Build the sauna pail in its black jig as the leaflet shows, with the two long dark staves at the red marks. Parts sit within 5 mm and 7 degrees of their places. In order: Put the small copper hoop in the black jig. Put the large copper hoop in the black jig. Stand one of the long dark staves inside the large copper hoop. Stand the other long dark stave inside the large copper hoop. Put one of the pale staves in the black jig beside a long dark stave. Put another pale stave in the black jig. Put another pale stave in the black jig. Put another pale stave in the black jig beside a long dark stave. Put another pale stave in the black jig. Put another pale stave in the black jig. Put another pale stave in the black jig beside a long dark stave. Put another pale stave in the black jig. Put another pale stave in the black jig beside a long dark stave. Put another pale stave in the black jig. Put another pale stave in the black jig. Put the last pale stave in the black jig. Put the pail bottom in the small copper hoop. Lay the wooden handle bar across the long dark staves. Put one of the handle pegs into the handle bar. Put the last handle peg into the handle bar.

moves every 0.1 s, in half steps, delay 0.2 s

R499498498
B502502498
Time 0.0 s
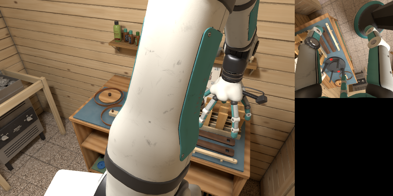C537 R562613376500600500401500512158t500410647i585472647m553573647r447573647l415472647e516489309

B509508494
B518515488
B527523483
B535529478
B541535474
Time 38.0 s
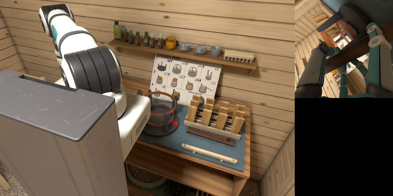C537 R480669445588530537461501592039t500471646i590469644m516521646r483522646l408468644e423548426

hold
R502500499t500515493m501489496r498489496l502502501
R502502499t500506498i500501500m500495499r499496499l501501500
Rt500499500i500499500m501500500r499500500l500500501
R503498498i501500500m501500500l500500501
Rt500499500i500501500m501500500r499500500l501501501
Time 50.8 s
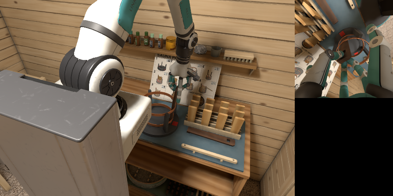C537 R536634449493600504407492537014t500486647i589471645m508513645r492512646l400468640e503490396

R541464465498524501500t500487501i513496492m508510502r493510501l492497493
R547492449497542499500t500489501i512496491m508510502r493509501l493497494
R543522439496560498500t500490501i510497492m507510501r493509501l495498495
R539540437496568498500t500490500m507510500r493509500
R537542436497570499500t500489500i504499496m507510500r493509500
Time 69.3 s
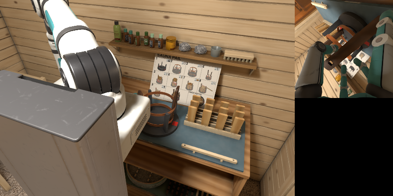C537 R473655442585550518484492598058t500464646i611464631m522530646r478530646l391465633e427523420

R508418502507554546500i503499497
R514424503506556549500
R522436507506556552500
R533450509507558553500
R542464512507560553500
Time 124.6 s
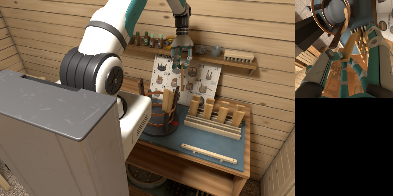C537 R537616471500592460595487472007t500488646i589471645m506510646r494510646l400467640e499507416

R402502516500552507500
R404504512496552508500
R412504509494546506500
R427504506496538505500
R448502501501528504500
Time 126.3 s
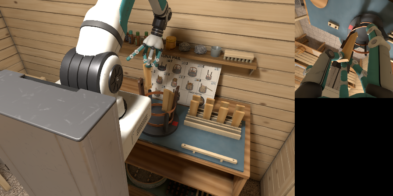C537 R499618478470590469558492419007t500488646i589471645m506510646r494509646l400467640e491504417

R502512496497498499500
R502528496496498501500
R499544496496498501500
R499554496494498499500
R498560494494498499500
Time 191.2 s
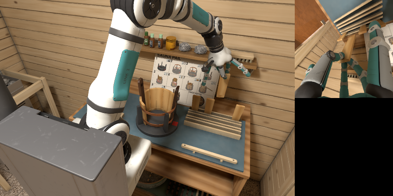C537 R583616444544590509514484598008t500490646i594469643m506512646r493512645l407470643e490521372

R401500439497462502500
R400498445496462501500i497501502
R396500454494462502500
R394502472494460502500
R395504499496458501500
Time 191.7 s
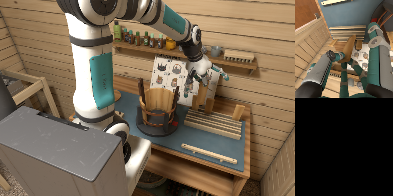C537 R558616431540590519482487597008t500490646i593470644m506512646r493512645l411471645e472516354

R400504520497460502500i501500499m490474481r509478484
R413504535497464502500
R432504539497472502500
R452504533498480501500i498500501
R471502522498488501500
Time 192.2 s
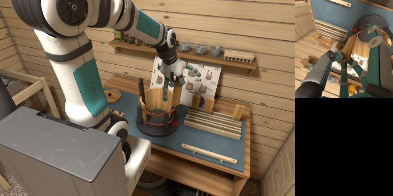C537 R530617435531591529447491584008t500490646i592470644m506512646r493512645l411471645e462516340

R488500508
R498500501501498502500
Rt500528478m490473481r508477485
hold
hold
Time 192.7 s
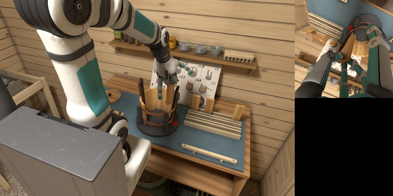C537 R526618438529591530442491581008t500490646i590470645m506511646r493512645l411471645e462516340

hold
hold
R504500499
Rm491473481r507478485
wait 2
R502512499498500501500
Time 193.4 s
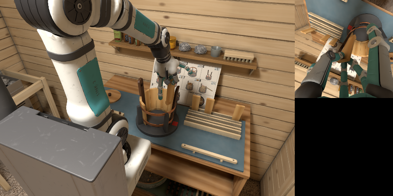C537 R526618438528591530442491581008t500490646i590470645m506511646r493511645l411471645e463516340

R503528498499500503500
R503544498498498504500
R503554498497498507500m492473480r506478485
R503560501499498506500
R503562501501496502500
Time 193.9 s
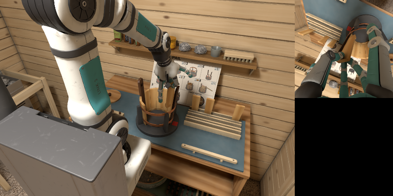C537 R527625438526592529442491581008t500490646i590470645m506511646r493511645l411471645e466515346

R502564499
R502564499
R501560502501498502500t500530477m493473481r505479486
R501556502501496502500
R501546502499496498500
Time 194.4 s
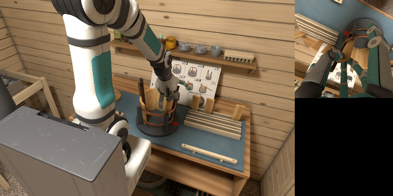C537 R527643438524593529440490580008t500489646i590470645m506510645r493511645l411471645e473516358

R501534502498496497500
R501528502498496497500
R503526501498496497500
R501520502499496498500
R501518502500496500500m494473481r504479487
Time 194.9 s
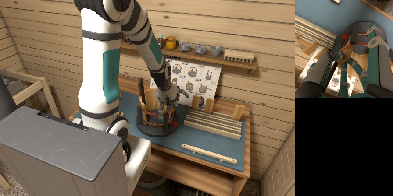C537 R527654439524593529437492577008t500489647i590470645m506510645r493511645l411471645e479518367

R503514501
R503512501500496500500
R502506499
hold
hold
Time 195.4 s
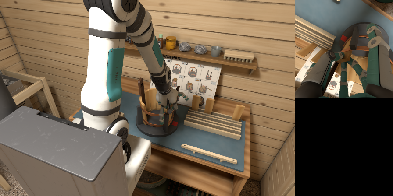C537 R528659440523593529434493575008t500489647i590470645m506510645r492511645l411471645e481519370

hold
hold
Rr503479488
R498500497501500502500
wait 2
Rm495472481
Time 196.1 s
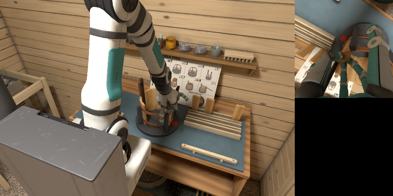C537 R527659440523593529434492575008t500489647i590470645m506510645r492511645l411471645e481519370

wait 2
Rt500520487m494484489r502487493
Rt500504498m499497498r500498499
Rt500499500m501500500r499500500
Rm501500500r499500500
R502498499t500500499m501500500r499500500
R502494499t500500499r499500499
R502482496t500496499i501500499m503503499r497503499l498499499
R504464495t500490499i511497493m507507500r494508500l489496494
R506438491t500486499i513496492m509510500r492511501l484495491
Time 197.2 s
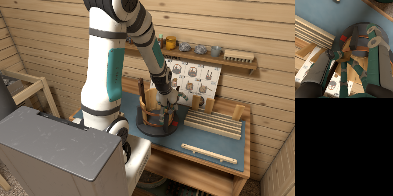C537 R528658440523593529434492575013t500486647i590470645m507513646r491513645l411471645e481519370

R509414489t500489500i513496492m507508501l487496492
R514394485500502500500t500495500i512496492l489496492
R526384485498504501500t500499501i510497492r499501501l491497493
R552398491499514506500i507498494r501499501l493498494
R579424499498526508500i504499496l496499496
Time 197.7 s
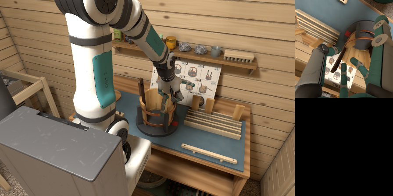C537 R531633437523593529435492576040t500472646i608465633m516522646r483523646l392465633e469515351

R599452508497536509500
R608474514498540511500i502499499l496499496
R611486514500542510500l496499496
R612488511500542510500
R610492510502542511500
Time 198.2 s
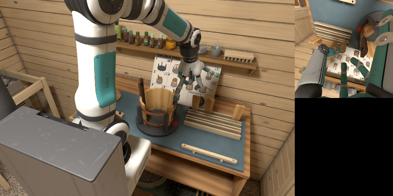C537 R557621439522595521464488593039t500472647i613463629m516522646r484522647l390465632e479517360

R610496513502540511500
R610502513502540511500
R610508513504540509500
R610518510504538507500
R608528509504536507500
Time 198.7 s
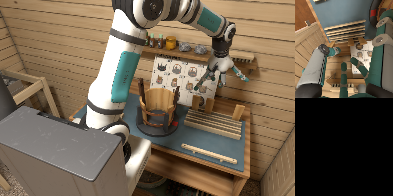C537 R584621442518597515499485599039t500472647i612463630m516522646r484522647l391465633e495523372

R606540510504532507500
R600548509506530506500
R582560507505526504500
R561570507504518502500
R534576504503510501500
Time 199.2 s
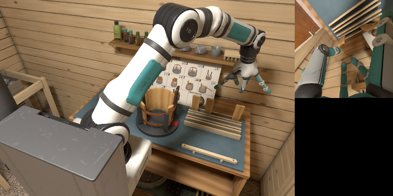C537 R613631445515598513531482593039t500472647i612463630m516522646r484522647l391465633e519539383

R513572501
R500556500
R496540498
R496520498
hold
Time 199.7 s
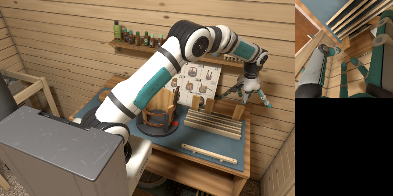C537 R620651445515598514538482591039t500472647i612463630m516522646r484522647l391465633e529552387

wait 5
R497496499
hold
hold
R497498499
hold
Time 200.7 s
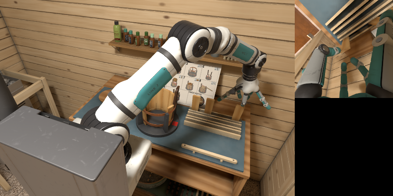C537 R619651446515598514537481591039t500472647i612463630m516522646r484522647l391465633e529552387

R497500499t500502500m500499501r501498500
R498512501t500506500m498497501r503495500
R501526504m497496500
R500536507t500506500m496495500r503495500
R501538509t500506500m496495500r504495500
R500536507t500506500m497495500r504495500
R501528504t500506500m496495500r504495500
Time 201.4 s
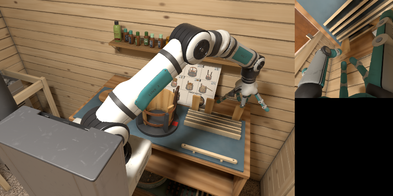C537 R620658447515598514537482591027t500479647i612463630m513518647r487517647l391465633e531556389

R498516501t500506499m496495499r504495499
R500504500t500506499m496495499r504495499
R499500498t500502500m496495500r501498500
Rt500501499m500499499r501498499
Rt500513492i499500500m494491493r507490492l498499498
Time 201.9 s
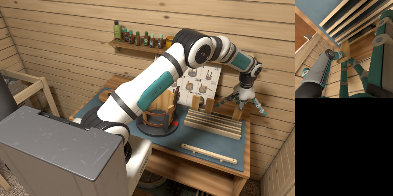C537 R620663448515598514537481591012t500487647i612463630m508512647r492512648l391465633e533559390

Rt500524483i497501503m489483486r513482485l501500500
Rt500530476i494502505m485478481r515477480l504501503
R497484499t500529478i494502505m486479483l505501504
R496468498i494502505l504501503
R498446497t500527479i494502505m487479483r513477482
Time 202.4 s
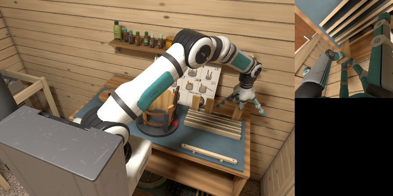C537 R620664448515598514537482591008t500489646i608465634m507510645r494511646l395466636e533559390

R498428497i496502503l501501501
R498404497
R497384499
R497372499i498501501
R496372498
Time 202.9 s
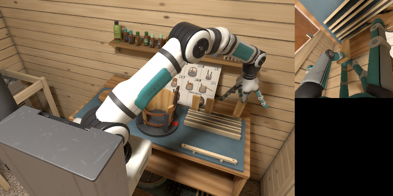C537 R620645448515598514537481591007t500489645i600468640m506510645r494510646l400468640e528550387

R471390489497496499500i497501502m488479484l501500500
R433418476497490499500i496501502r512477482
R400452466498486501500
R384480460497482502500m488479483l504501502
R381496460497482502500i497501501l506502503
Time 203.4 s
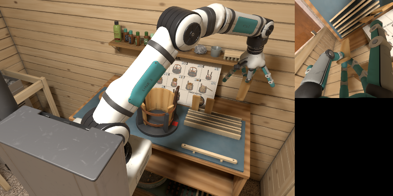C537 R613618446515598513534482592007t500489645i597469642m506510645r494510646l401468641e519539382

R381498460497482502500
R380498458497482502500i496501502l505501503
R377498458497480502500l505501502
R378498459494480502500
R379498464494480502500m489479483r511476481
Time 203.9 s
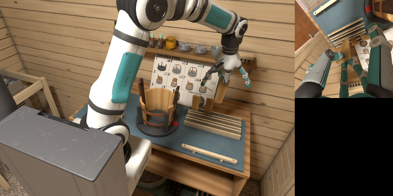C537 R578616434512598514517484597007t500489645i591470644m506510645r494510646l407470644e491520367

R378500474497482502500
R376502485497482502500
R375504500495480503500
R375504515495480503500
R386504524497482502500
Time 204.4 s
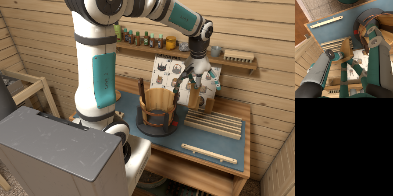C537 R545616427510599512499488599007t500489646i590471645m506510645r494510646l411471645e471515352

R403504527497484502500
R428504525498488501500
R451504516499492503500
R475500510
R492498503t500528478i499500500m490479484r510476482
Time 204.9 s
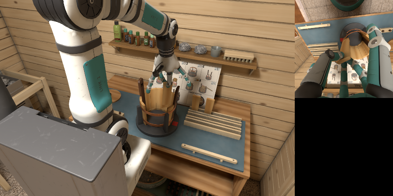C537 R520617433509599510486491599007t500489646i590471645m506510645r494510646l411471645e466515347

hold
hold
hold
hold
hold
R503500501
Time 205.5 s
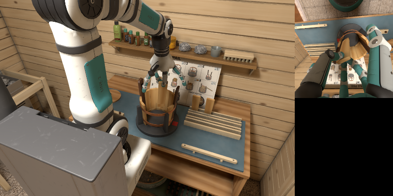C537 R516618434507599510484491598007t500489646i589471645m506510645r494510646l411471645e466515346

R504500499
hold
hold
R501514497500498500500m491478484r509475482
R501530497502498499500
R503544498502496499500
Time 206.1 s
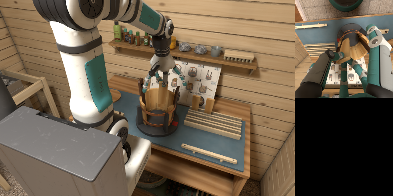C537 R517618435507599510484491598007t500489646i589471645m506510645r494510646l411471645e467515347

R503554498503496498500
R503560498
R502564499503498501500
R503564501503496501500
R503564501
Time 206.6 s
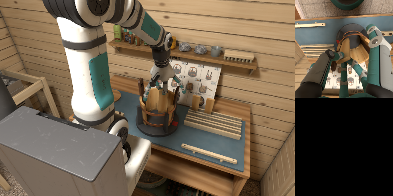C537 R517632434508599512481490598007t500488646i589471645m506510645r493510646l411471645e470516354

R502562499500498500500
R503556501500496500500m492478485
R503544501500496500500
R503536501497496499500
R503528501496496498500
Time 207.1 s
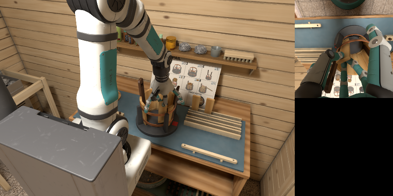C537 R518648435507599513478489597007t500488646i589471645m506510645r493510646l411471645e476517363

R503524501496496498500
R503522501
R503518501500496500500
R503514501503496501500
R504512499503496501500
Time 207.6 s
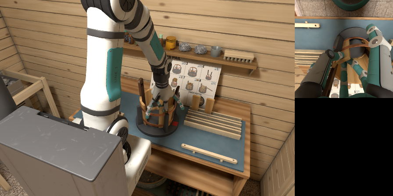C537 R518657436508599510475492596007t500488646i589471645m506510645r493510646l411471645e480519371

hold
R502500499
Rm493478485r508475482
hold
Rt500522484m494483489r509483488
Rt500508495m498494497r502493496
R502502499t500499500m500501500r499500500
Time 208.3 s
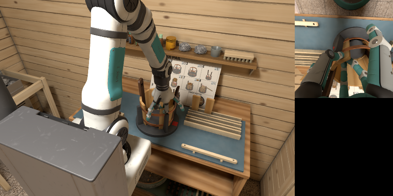C537 R519659436507599511472491596007t500488646i589471645m507510645r493510646l411471645e481519372

Rr499500500
R501500497m501500500r499500500
Rt500499500m501500500r500500499
R501496497t500497500i502500499m502501499r498502499l498500499
R502482496t500491500i509497495m505505499r495506499l491497495
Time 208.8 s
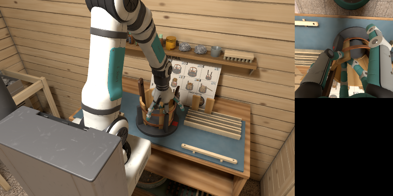C537 R519659436507599511472491596012t500487646i589471645m507512646r492512646l411471645e481519372

R503466493t500486501i513496492m509510500r492510500l487496493
R502440489i513496492r493509501l483495489
R503418486i512496492l486496490
R506396484i509497494m502502501r498502501l490497493
R514386485499502503500i507498495l494498495
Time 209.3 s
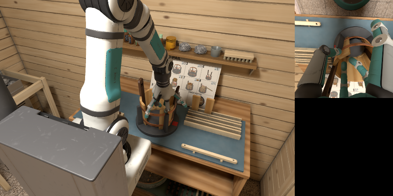C537 R519649435507599512472491596036t500473646i601467638m515521646r485521646l397467637e476517362

R533394502500512507500i506498495l496499497
R554414526501520512500l498499498
R571444548500528517500i503499497
R583470562502532521500
R589486568505534521500l498499498
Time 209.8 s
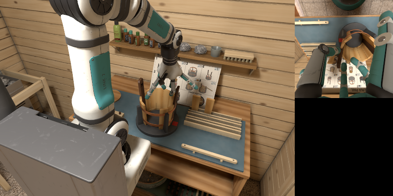C537 R528623437503599512483489598039t500472647i611464630m516522646r484522647l387464629e474516358

R590496565506534520500
R587510564508534519500l498499498
R584524564508532516500
R581542559509530513500
R573558554511526512500
